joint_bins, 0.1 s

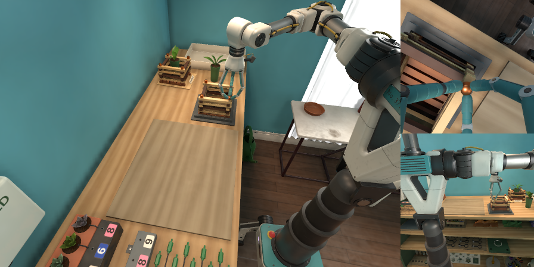R joints 100 89 -102 132 88 -88 -43, 393 -422 142, 0 0 -100, 7 100 0, 12, tips 0 -13 199, 10 5 199, -10 6 199. Torso joints 420. Base. Camera 461 407 721, 5 -70 -71, -99 -10 3

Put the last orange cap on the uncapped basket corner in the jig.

127 128 128 128 127 129 128 0 128 128 128 128 128 128 128 128 128 128 128 128 128
